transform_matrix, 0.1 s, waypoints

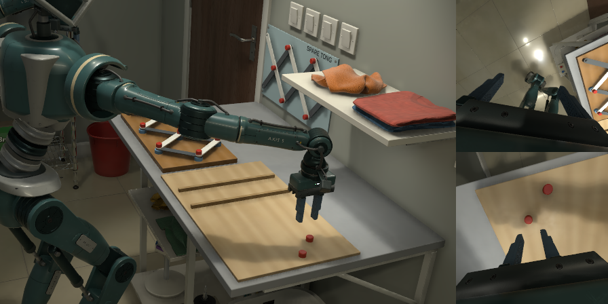R 277 -767 73, 0 1 -100, -91 42 1, 35. L 331 358 254, 0 0 -100, 42 -91 0, 110. Base. Camera -916 -1443 862, 71 57 -42, 65 -76 7
right matrix: -0.417 -0.909 -0.002 0.277 -0.909 0.417 0.009 -0.767 -0.007 0.005 -1.000 0.073; gripper: 0.035
left matrix: 0.906 0.423 0.003 0.331 0.423 -0.906 0.001 0.358 0.004 0.000 -1.000 0.254; gripper: 0.110
base: 0.000 0.000 0.000

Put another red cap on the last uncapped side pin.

right matrix: -0.385 -0.923 0.003 0.274 -0.923 0.385 0.000 -0.782 -0.002 -0.003 -1.000 0.068
left matrix: 0.907 0.421 0.005 0.330 0.421 -0.907 0.004 0.358 0.006 -0.001 -1.000 0.254
